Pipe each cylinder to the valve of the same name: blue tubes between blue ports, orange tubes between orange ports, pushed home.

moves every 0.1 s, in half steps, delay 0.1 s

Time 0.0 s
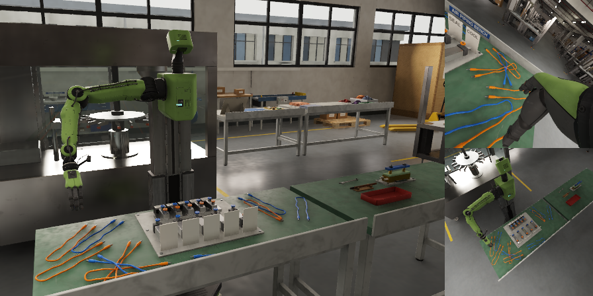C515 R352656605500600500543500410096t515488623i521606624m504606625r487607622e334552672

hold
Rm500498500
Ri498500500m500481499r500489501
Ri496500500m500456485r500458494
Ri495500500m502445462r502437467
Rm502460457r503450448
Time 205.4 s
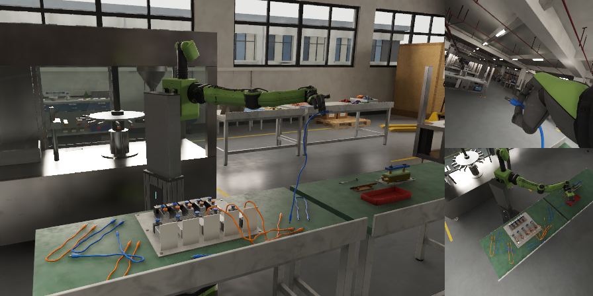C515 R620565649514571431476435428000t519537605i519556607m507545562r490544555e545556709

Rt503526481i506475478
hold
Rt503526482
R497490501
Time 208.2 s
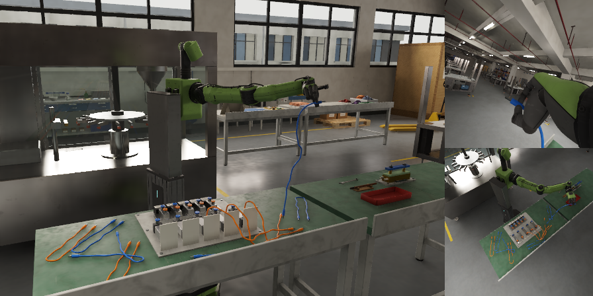C515 R604553631505571430465435432000t519536606i519556608m507545562r490543555e539550699

R498500499 B522499437
B524498430
R498500499 B526498426
B527498424
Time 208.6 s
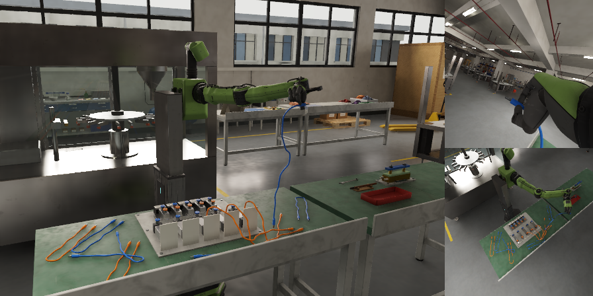C515 R579553607491571430452435441000t519536606i519556608m507545562r490543555e529550687

B527498423
B528498421
B528498421
B528498421
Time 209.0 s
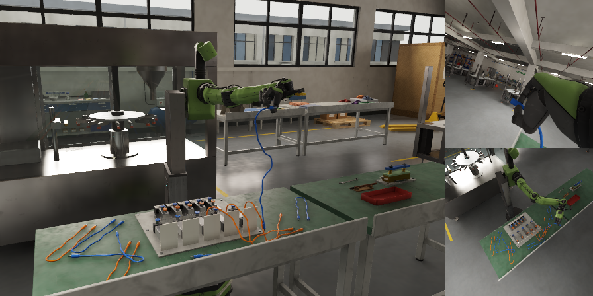C515 R544553586475571434439435454000t519536606i519556608m507545562r490543555e514550675

R499498502499502502500 B526498423
B525498427
R499498502500500500500 B524498432
B522498438
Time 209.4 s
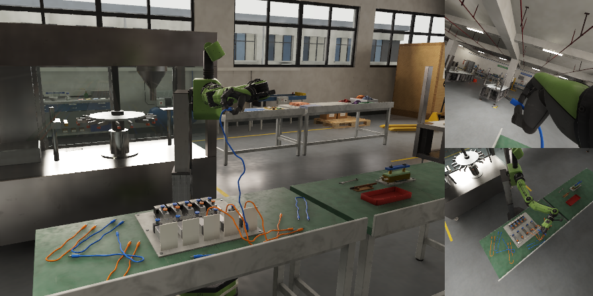C515 R504553574459571442430435470000t519536606i519556607m507545562r490543555e496550668

B519499445
B517499452
R501500503 B515499458
B512499465
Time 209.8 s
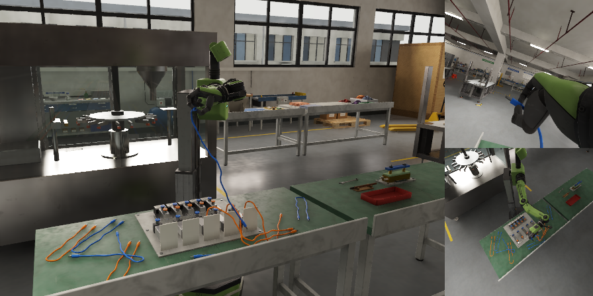C515 R474553571450571450426435482000t519536606i519556607m507545562r490543555e483550665

B508499474
R501498503 B505499483
R503498503
hold
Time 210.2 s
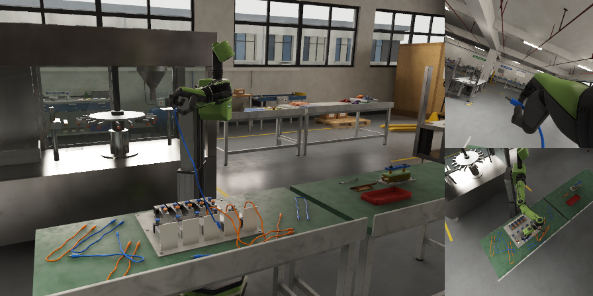C515 R459553572446571454425435489000t519536606i519556607m507545562r490543555e476550664

hold
R500498500500500500500
hold
hold
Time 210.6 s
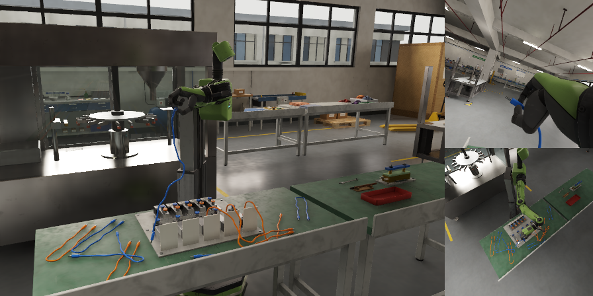C515 R460553572446571454425435488000t519536606i519556607m507545562r490543555e476550664

hold
hold
hold
B500500500
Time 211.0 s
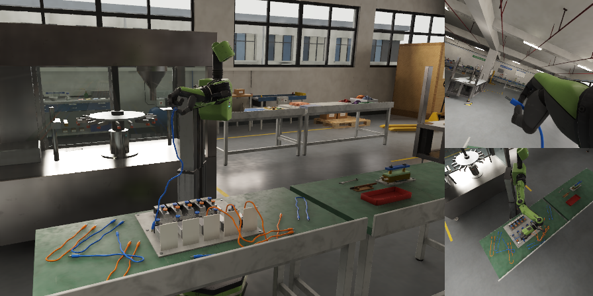C515 R459553572446571454425435488000t519536606i519556607m507545562r490543555e476550664

hold
hold
hold
R524506500498494499500
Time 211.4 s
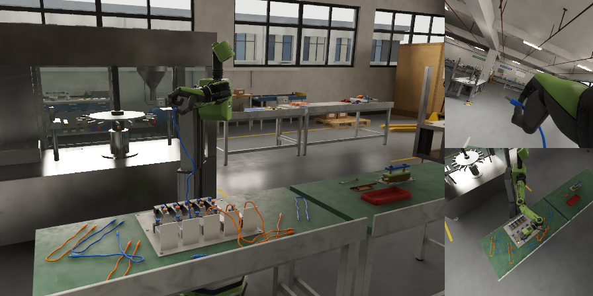C515 R459553572446571454425435489000t519536606i519556607m507545562r490543555e476550664

R547514499498490499500
R554518498497488501500
R554518498496488500500
R551516499496486498500
